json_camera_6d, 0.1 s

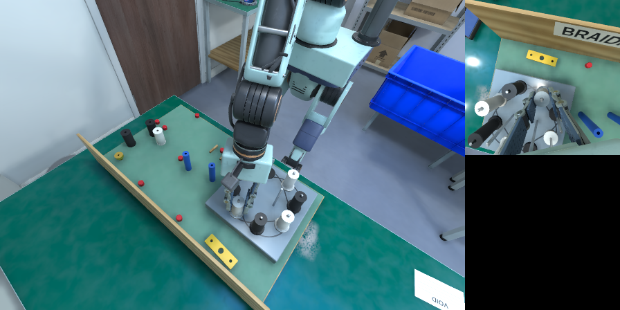R 14 123 531, -9 74 67, -98 -19 7, 30. Base. Camera 589, 6 -59 -80
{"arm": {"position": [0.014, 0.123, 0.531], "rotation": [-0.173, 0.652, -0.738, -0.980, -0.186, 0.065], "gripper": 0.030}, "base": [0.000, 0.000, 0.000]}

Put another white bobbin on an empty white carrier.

{"arm": {"position": [0.014, 0.123, 0.533], "rotation": [-0.174, 0.652, -0.738, -0.981, -0.183, 0.069], "gripper": 0.000}, "base": [0.000, 0.000, 0.000]}
